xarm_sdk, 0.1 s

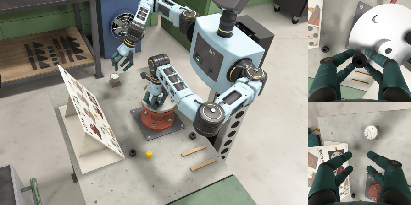R 419 -285 170, 37 -5 -93, -93 -5 -37, 31, tips 18 -23 131, 19 23 131, -19 24 131, -19 -24 131. L 370 24 178, 0 0 -100, -93 -36 0, 20, tips 19 18 131, 19 -18 131, -19 -18 131, -19 18 131. Base. Camera 817 791 1073, -35 -61 -71, -90 44 6
right.set_servo_cartesian([419.2, -285.0, 170.3, -158.2, -3.7, -88.6])
right.set_gripper_position(233)
right.move_thumb(18.5, -23.3, 131.2)
right.move_index(18.6, 23.5, 131.4)
right.move_middle(-18.6, 23.7, 131.1)
right.move_ring(-18.6, -23.7, 131.3)
left.set_servo_cartesian([370.3, 24.4, 178.1, 179.8, 0.0, -69.0])
left.set_gripper_position(150)
left.move_thumb(18.7, 17.9, 131.2)
left.move_index(18.6, -18.1, 131.2)
left.move_middle(-18.6, -17.9, 130.9)
left.move_ring(-18.6, 18.4, 130.8)
base.move(0.0, 0.0, 0.0)

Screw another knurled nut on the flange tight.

right.set_servo_cartesian([418.9, -285.2, 170.5, -158.1, -3.7, -88.6])
right.move_thumb(18.5, -23.2, 131.2)
right.move_middle(-18.6, 24.0, 130.9)
right.move_ring(-18.6, -24.1, 131.0)
left.set_servo_cartesian([369.4, 24.4, 177.5, 179.8, 0.1, -29.5])
left.set_gripper_position(151)
left.move_thumb(18.7, 18.3, 130.8)
left.move_index(18.6, -18.5, 131.0)
left.move_middle(-18.6, -18.0, 130.8)
left.move_ring(-18.6, 18.2, 130.9)
base.move(-0.1, 0.1, 0.0)
